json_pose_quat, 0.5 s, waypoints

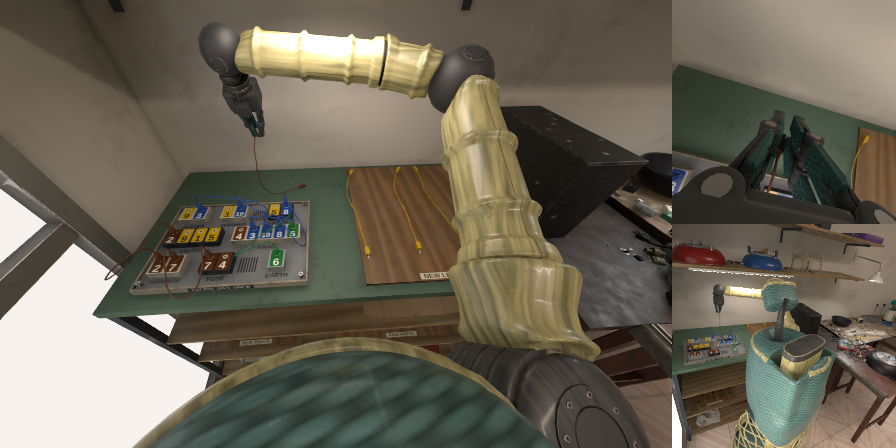R 852 -69 244, 47 -15 -87, -31 -95 0, 11. Base. Head -22 46. Camera 125 -31 528, 64 -26 -72, -38 -93 0
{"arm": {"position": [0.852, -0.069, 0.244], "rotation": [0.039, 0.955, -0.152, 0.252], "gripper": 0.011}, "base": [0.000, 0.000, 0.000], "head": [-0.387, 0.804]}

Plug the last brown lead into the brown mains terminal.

{"arm": {"position": [0.740, -0.031, 0.194], "rotation": [-0.002, 0.987, -0.161, -0.023], "gripper": 0.000}, "head": [-0.385, 0.804]}
